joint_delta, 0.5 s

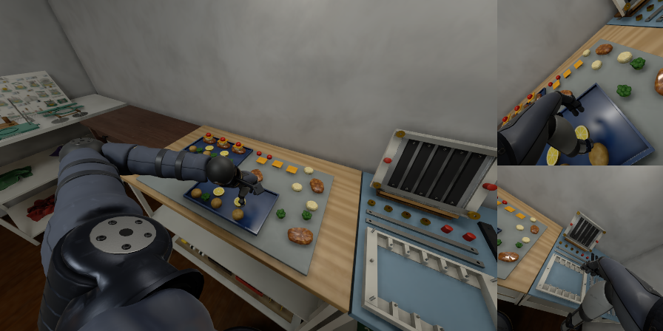R joints 130 51 -74 135 105 -102 86, 334 -152 369, 0 0 -100, 100 0 0, 96, tips 15 -12 123, 21 106 124, 4 106 125, -13 107 122, -28 104 102. L joints 55 85 -67 138 44 -68 70, 417 319 84, -1 0 -100, -99 -14 1, 53, tips 15 -13 125, 24 -81 126, 6 -81 125, -9 -40 66, -22 -39 60. Torso joints 658. Base. Camera 115 56 560, 59 50 -63, 65 -76 0

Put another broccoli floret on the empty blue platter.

R501499501499502499501500 L561283460431477421466501t500500500i500500500m500500500r500500500l500500500 B500500500
